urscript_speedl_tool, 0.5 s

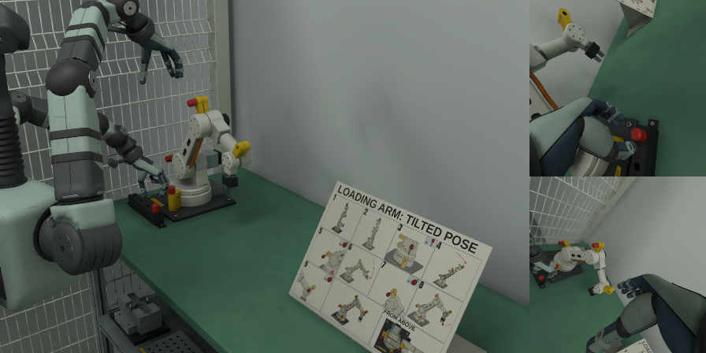R -258 294 1387, 0 100 0, 62 0 78, 81, tips 13 -10 103, 18 89 104, 3 90 105, -11 90 102. L -342 695 1606, 0 100 0, -100 0 -1, 35, tips 12 -15 104, 20 -63 105, 5 -63 105, -9 -34 55. Base. Camera 1657, 0 37 93, 100 1 0

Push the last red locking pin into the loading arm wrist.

speedl(in_tool([0.000, 0.000, 0.000, 0.00, 0.00, 0.00]), a=5) # right
rq_move(0) # right
set_thumb([0.000, 0.000, 0.000]) # right
set_index([0.000, 0.000, 0.000]) # right
set_middle([0.000, 0.000, 0.000]) # right
set_ring([0.000, 0.000, 0.000]) # right
speedl(in_tool([0.001, 0.005, 0.035, -0.01, 0.01, 0.00]), a=5) # left
rq_move(145) # left
set_thumb([0.000, 0.000, 0.000]) # left
set_index([0.000, 0.000, 0.000]) # left
set_middle([0.000, 0.000, 0.000]) # left
set_ring([0.000, 0.000, 0.000]) # left
set_base([0.000, 0.000, 0.000])
